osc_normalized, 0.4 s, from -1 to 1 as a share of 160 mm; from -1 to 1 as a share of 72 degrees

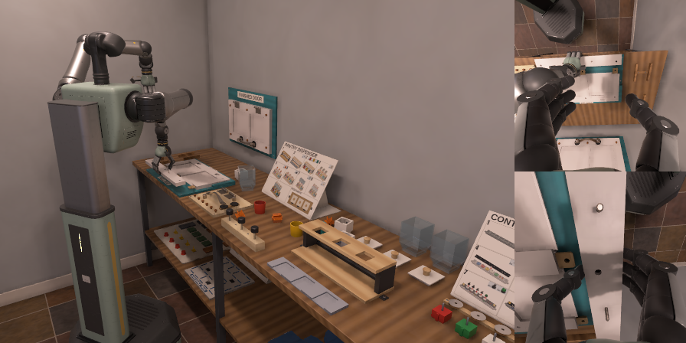R 519 78 897, -2 0 -100, -85 52 2, 47, tips 0 -28 144, 23 37 146, 0 37 147, -23 37 146. L 577 192 1279, -1 0 -100, 63 77 -1, 76, tips 0 48 145, 23 -46 147, 0 -46 146, -23 -46 147. Base. Camera -1225 -1312 1619, 86 40 -32, 42 -91 0

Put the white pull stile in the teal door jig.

[0.003, 0.017, -0.214, 0.005, 0.015, -0.002, 0.49, 0.000, 0.000, 0.000, 0.000, 0.000, 0.000, 0.000, 0.000, 0.000, 0.000, 0.000, 0.000, 0.000, 0.000, 0.000, 0.000, 0.000, 0.000, -0.21, 0.000, 0.000, 0.000, 0.000, 0.000, 0.000, 0.000, 0.000, 0.000, 0.000, 0.000, 0.000, 0.000, 0.000, 0.000]
